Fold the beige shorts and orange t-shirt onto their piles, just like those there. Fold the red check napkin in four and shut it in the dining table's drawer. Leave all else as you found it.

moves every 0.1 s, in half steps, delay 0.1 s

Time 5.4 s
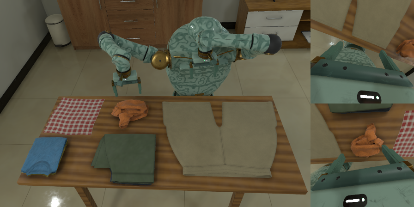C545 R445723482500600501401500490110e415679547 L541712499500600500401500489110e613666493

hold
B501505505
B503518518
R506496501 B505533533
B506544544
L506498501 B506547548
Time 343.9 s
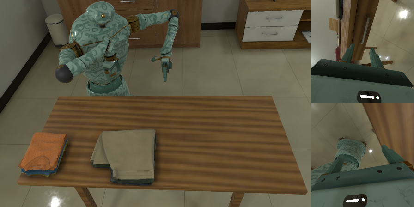C545 R413747552500600500463500407110e366695497 L493774572494537407502593537046e510718684

hold
hold
hold
hold
hold
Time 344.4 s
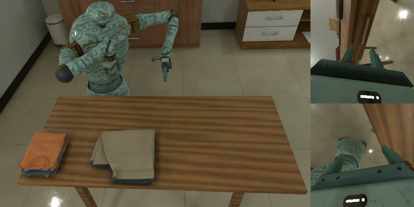C545 R413747552500600500463500407110e366695497 L493774572494537407502593537046e510718684

hold
hold
hold
hold
hold
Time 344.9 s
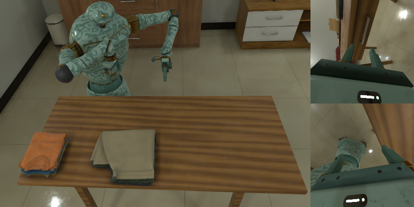C545 R413747552500600500463500407110e366695497 L493774572494537407502593537046e510718684

done
